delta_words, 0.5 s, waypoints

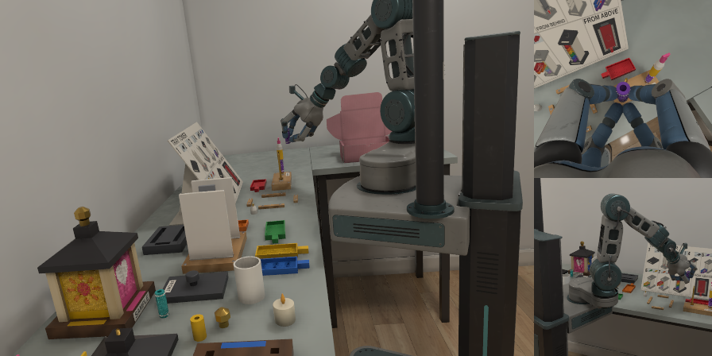R 62 236 1438, -58 72 38, 81 45 37, 16, tips 0 -22 156, 22 0 156, 0 12 153, -13 0 153. Base. Camera 431, -3 25 97, 99 11 0

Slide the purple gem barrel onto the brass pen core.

R right 13 down 2 away 2 tipnear 2 cw 2 tipleft 2 open 5t500501500i497499499m500506503r494500503 B500500500
